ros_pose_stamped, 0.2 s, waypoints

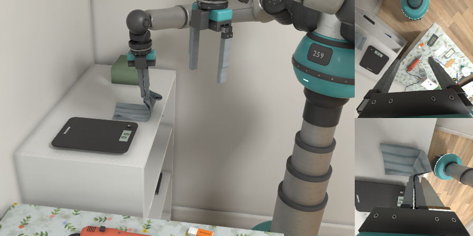R 350 -406 345, -7 5 -100, -77 64 8, 2. L 428 -49 561, 0 0 -100, 0 100 0, 80. Camera 980 538 881, -55 -68 -48, -79 61 4
right_pose: {position: {x: 0.3498, y: -0.4064, z: 0.3452}, orientation: {x: 0.424, y: -0.904, z: -0.035, w: 0.022}}
right_gripper: {position: 0.0024}
left_pose: {position: {x: 0.4277, y: -0.0487, z: 0.5609}, orientation: {x: -0.001, y: 1.000, z: 0.000, w: 0.000}}
left_gripper: {position: 0.0800}

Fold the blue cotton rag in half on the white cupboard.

right_pose: {position: {x: 0.3572, y: -0.4116, z: 0.3442}, orientation: {x: 0.424, y: -0.904, z: -0.036, w: 0.025}}
right_gripper: {position: 0.0000}
left_pose: {position: {x: 0.4274, y: -0.0486, z: 0.5609}, orientation: {x: -0.001, y: 1.000, z: 0.000, w: 0.000}}
